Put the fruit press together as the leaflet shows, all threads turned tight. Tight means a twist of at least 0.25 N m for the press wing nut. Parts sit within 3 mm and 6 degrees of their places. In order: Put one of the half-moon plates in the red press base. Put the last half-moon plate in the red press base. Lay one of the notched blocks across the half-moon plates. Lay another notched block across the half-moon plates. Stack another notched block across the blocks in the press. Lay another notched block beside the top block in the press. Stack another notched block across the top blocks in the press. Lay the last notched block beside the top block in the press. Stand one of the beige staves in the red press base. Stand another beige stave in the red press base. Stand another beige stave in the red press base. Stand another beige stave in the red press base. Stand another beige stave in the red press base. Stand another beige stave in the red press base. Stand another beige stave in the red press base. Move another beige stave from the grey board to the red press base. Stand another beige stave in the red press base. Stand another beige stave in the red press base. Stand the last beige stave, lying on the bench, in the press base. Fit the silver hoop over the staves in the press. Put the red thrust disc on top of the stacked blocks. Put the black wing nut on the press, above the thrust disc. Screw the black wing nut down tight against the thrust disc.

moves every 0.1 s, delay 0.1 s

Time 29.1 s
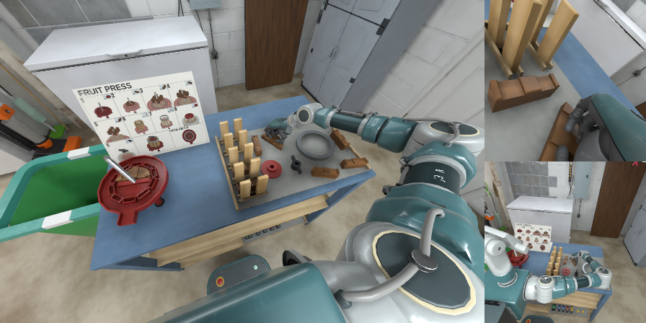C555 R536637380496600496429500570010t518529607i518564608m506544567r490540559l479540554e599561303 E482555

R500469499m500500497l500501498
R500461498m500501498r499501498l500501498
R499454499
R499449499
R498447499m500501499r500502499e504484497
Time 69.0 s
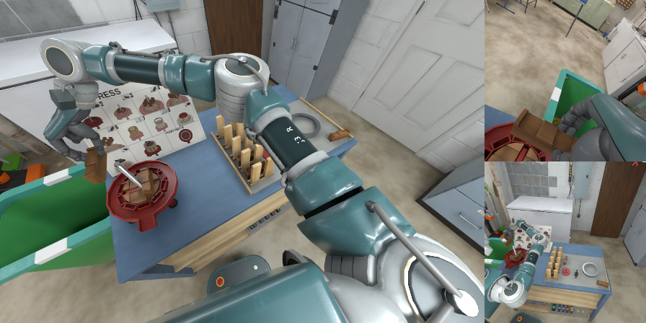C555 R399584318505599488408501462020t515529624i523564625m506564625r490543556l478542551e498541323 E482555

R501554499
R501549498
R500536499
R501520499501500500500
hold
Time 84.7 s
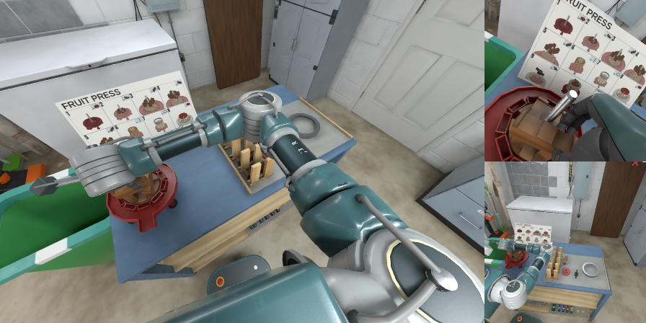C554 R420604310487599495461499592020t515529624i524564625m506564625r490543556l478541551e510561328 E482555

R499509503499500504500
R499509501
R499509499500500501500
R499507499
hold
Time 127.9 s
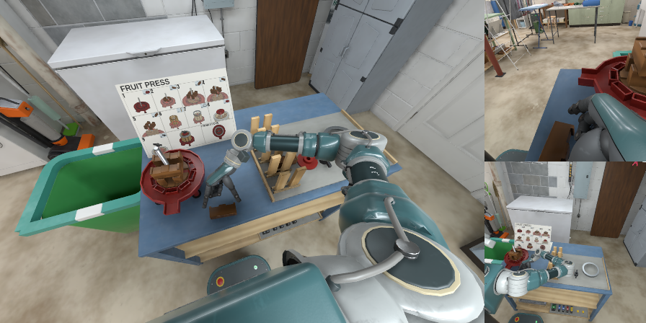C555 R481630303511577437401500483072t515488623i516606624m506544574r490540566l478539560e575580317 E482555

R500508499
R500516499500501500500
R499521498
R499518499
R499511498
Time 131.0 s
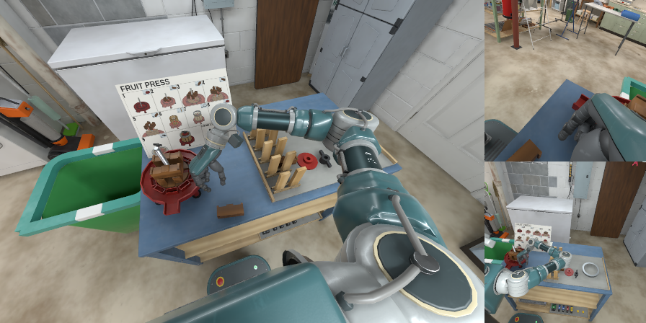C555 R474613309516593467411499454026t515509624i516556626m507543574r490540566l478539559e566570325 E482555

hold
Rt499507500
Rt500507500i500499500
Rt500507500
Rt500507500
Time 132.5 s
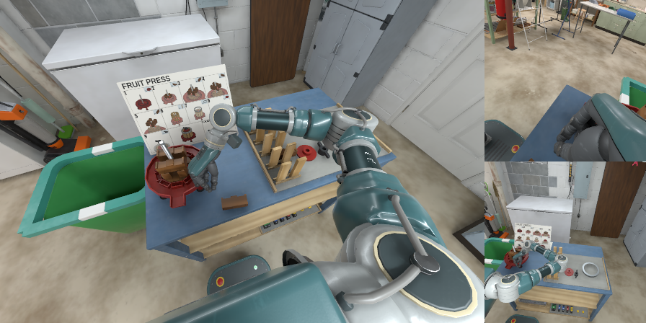C555 R473613308516593467411499454000t515539625i517552626m507543574r490540566l478539560e565570324 E482555

Rt500504498i501495498 B464557468
Rt500503499i500499500m500500497 B463559468
Ri500501500m500500499r500501500 B464558468
Rm500500501l500500501 B466555469
Ri500499500r500500501 B468550472
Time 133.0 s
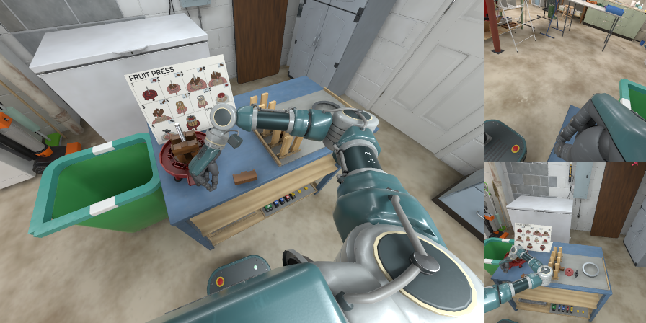C554 R474613309516593467411499454000t515538625i517550625m507543571r490540563l479540557e566570325 E482555

Rt500503499i500501500m500500502r500500501 B472544476
Rt500504499i501500500r500500501l500500501 B477535480
Rt501506498i501496498m500500499r500500499l501500500 B484526485
Rm500500498r500500498l500500498 B490515491
Rm500500497r500500497
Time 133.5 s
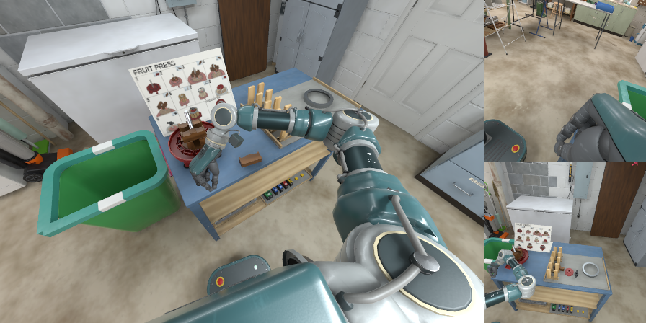C554 R474613309516593467411499454000t515540624i517551625m507543572r490540564l479540558e567570326 E482555

Rr500501498
Ri501496499m500501498l501501499
Rr500501499
hold
hold
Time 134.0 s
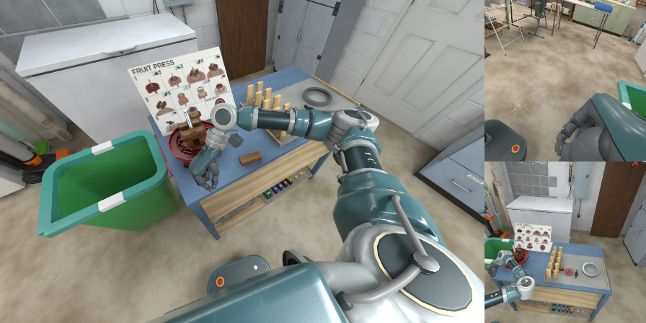C555 R474613309516593466411499454000t515541624i517552625m507544569r490541561l479540556e566570324 E482555

hold
Rt500504499
hold
hold
R503496503503505501500t500503499i500497499
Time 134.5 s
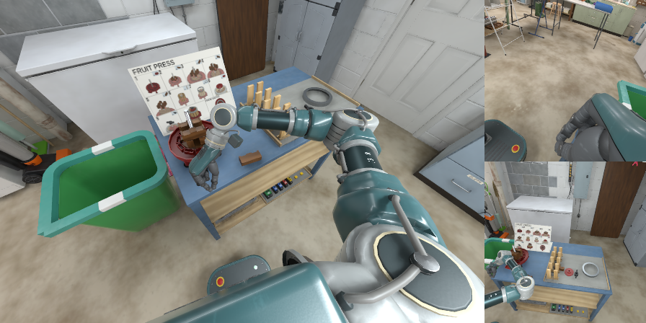C555 R474613309516593467411499454000t515540624i518552626m507544569r490541561l479541555e566570325 E482555

R506494508507511503500t500493500i499507501m500499501r500499501l500499501
R511497515511518504500t500479501i498522502m500499504r500500502l500500502
R514503519514523504500t500473500i498528500m500500505r500501503l500500502
R516507521517526504500i498522499r500500502l500500502
R516508521518527502500r500500502
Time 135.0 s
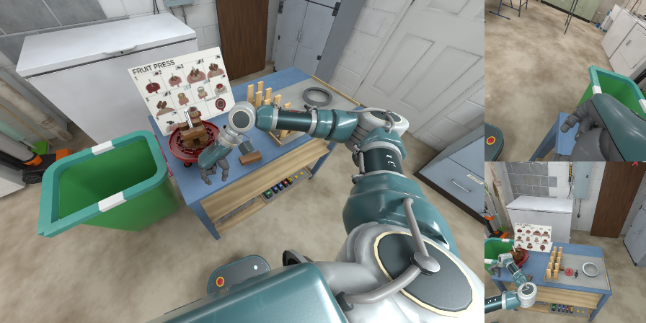C555 R478613316504598480402500480025t515519625i516574627m507543573r490542563l479540557e577567320 E482555

R515508521518527500500
R514508522518527499500i500501500r500499501l500499501
R513509522518527497500r500499501
R513509522517527496500
R512509522517527494500t500501500i500499499r500500501l501500501
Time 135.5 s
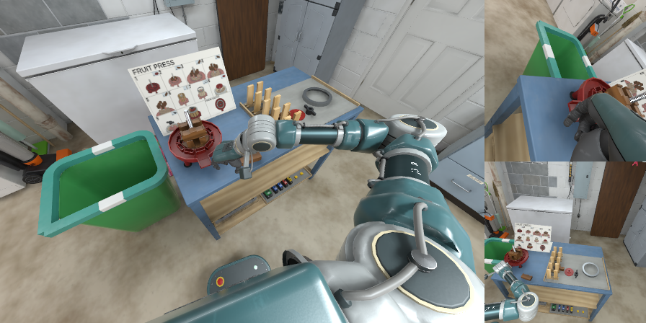C554 R486617329503599510404500528035t514512624i515581626m507544574r490540565l478539559e589565312 E482555

R512508523517528492500
R511508523516528490500i500499500
R512509524515528489500e473515514
R512509525514527487500e467512517
R511509525513527485500
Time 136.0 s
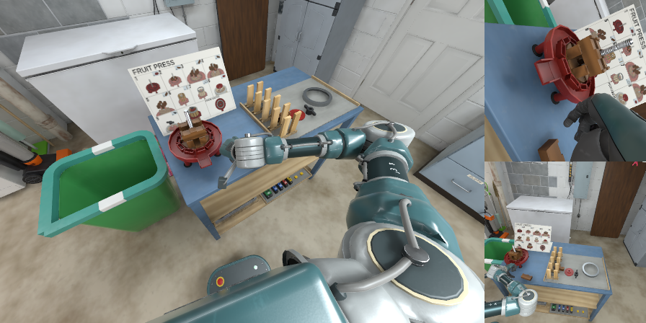C555 R494621342527592528428500570034t514513624i515580625m507544574r490541566l479539560e583572315 E482555

R511511524511527484500
R510515522509525485500
R508520517506519488500
R505523510504512492500
R503517503502506495500
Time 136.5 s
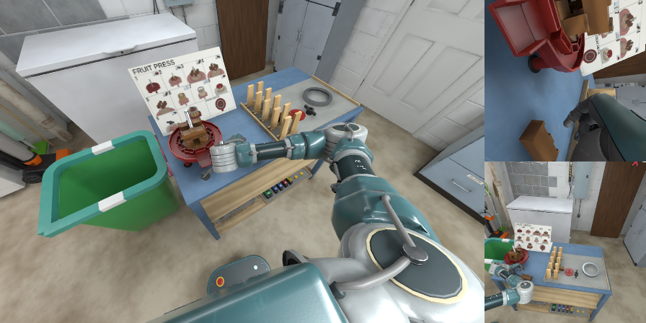C555 R501628353557579524461500592034t514513624i515580626m507544574r490541566l479539560e565579322 E482555

hold
hold
R499499499
R499501499
R501508500
R502515500
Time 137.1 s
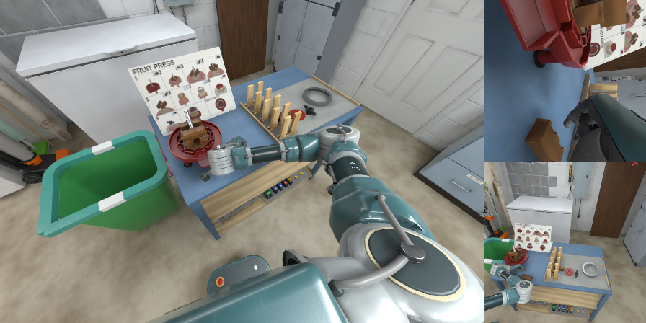C555 R501631354560577523464500593034t514513624i515580626m507544574r490541566l479539560e562581322 E482555

R502519500
R501518499e500504498
R500511499
hold
hold
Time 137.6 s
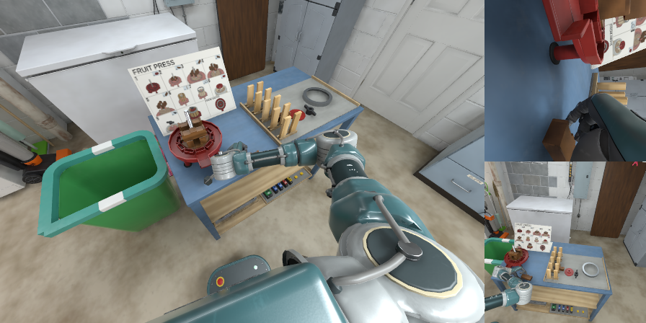C555 R502640354560576523464500593034t514513624i515580626m507544574r490541566l479539560e562584321 E482555

Rt500503500i500497500
Rt500505500i500495500
Ri500495500
Rt500504500i500495500
Rt500504500i500494500
Ri500494500
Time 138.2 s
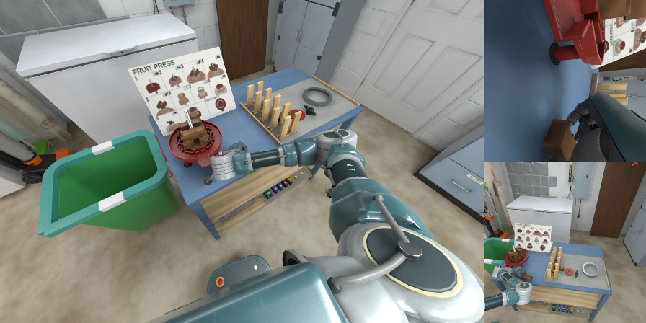C555 R502640354560577523464500593026t515518624i515574626m507544574r490541566l479539560e562584321 E482555

Rt500504500i500494500
Rt500504500i500494500
Rt500504500i500494500
Rt501504499i501494498
Rt502515497i503484495m500500498r500500498l500500498
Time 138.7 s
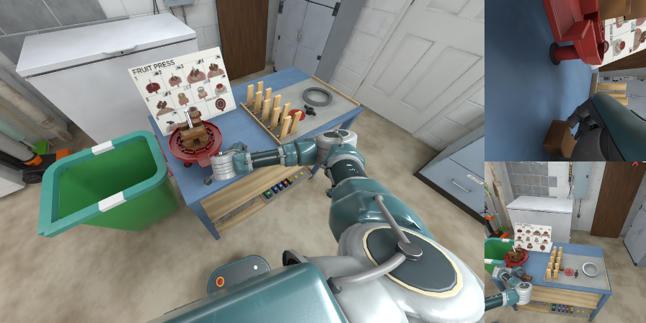C555 R502640354560577523464500593019t515522624i515568626m507544574r490541566l479539560e563584321 E482555

Rt502526492i504475490m500500497r500500497l500500497
Rt502529491i504474490m500500497
Ri504473490m500500497r500500497l501500497
Rt503528491m500500497r500500497
Rm500500497l501501498
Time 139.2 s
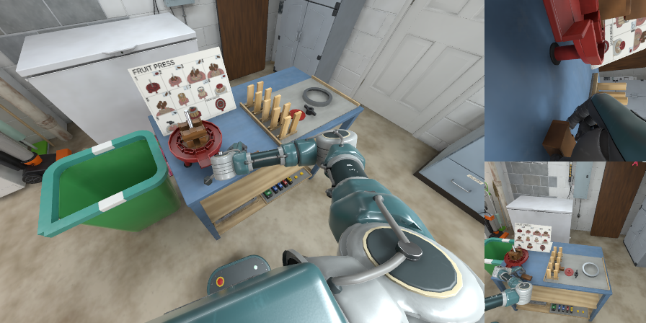C555 R502640354560577523464500593017t515523624i515566625m507544570r490540563l479539557e563584321 E482555

Rm500500497r500500497l500500498
R500498499500500501500
R502493500497500509500i505472489m500500497r500501497l500500498
R505486501493500517500
R509482502491500522500m500500497r500501498l500501498
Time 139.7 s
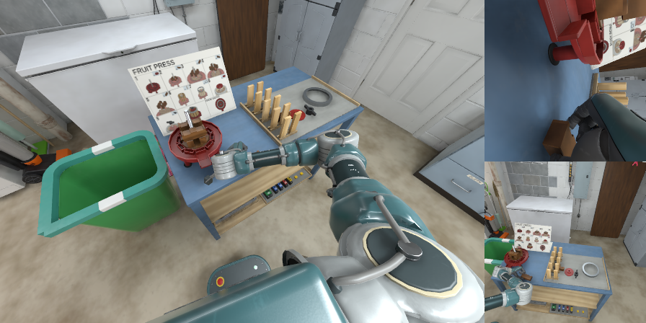C555 R502639354557579522464500593017t515524624i515566625m507544566r490541559l479539553e565583320 E482555

R510481503491501524500
R509482505491504524500m500501498r499501498l500501499
R506484508492507523500
R502486510493511522500e522489489
R500488511495515521500e515492492
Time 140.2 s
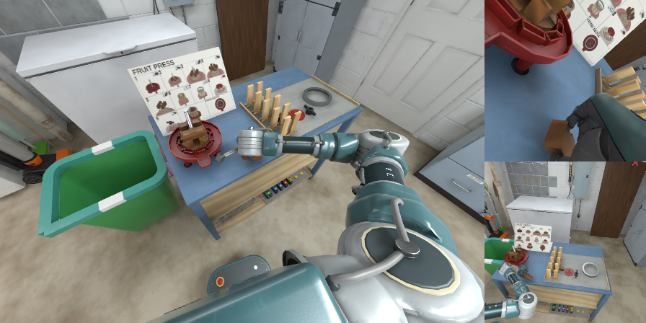C555 R505631356525597508467500595017t515524624i516566625m507545563r490542556l479541551e584576313 E482555

R499490511496518519500
R500493509497519518500
R500494508499520517500
R499494507500520516500
R499495505502520516500
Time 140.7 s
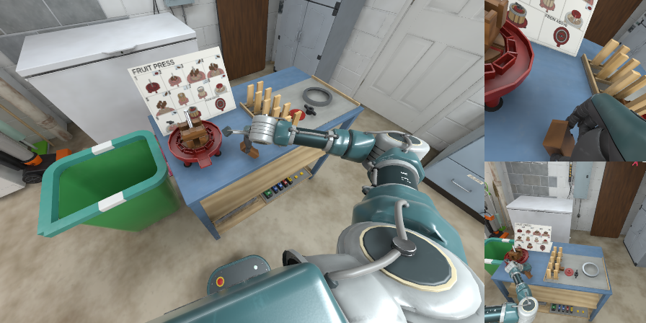C555 R504626362487599500499500600017t515524624i516566625m507545562r490542556l478541551e589575309 E482555

R500496503503521516500
R501497501504521516500
R501497500505521516500
R501499497506520516500
R501500495507519516500e504508491
